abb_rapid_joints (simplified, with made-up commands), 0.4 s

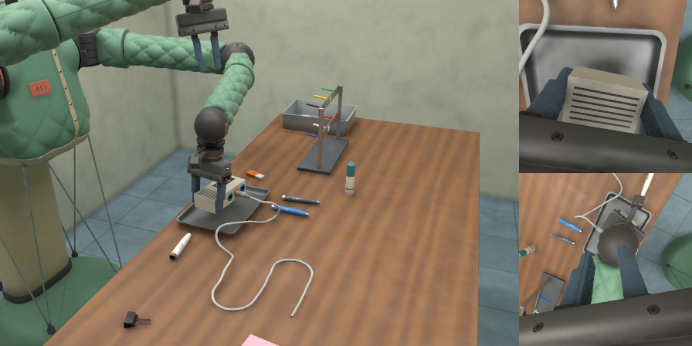R joints 112 33 -87 96 -82 101 -68, 793 -90 1228, 18 -6 -98, -74 -66 -9, 26. L joints 87 21 -93 94 90 -77 -25, 770 -101 861, -2 -16 -99, -99 14 0, 70. Torso joints 593. Camera 1409 -1086 1530, -39 80 -45, 90 44 -1
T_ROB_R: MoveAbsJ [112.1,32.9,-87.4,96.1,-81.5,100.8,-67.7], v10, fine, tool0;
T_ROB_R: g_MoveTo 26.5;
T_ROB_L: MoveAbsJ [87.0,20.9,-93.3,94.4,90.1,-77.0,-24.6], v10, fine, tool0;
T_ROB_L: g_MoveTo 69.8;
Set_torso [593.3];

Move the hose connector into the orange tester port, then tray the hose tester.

T_ROB_R: MoveAbsJ [112.4,32.7,-87.2,95.9,-81.3,101.2,-67.7], v20, fine, tool0;
T_ROB_L: MoveAbsJ [86.7,21.0,-93.3,94.3,90.1,-76.7,-24.6], v10, fine, tool0;
T_ROB_L: g_MoveTo 59.6;
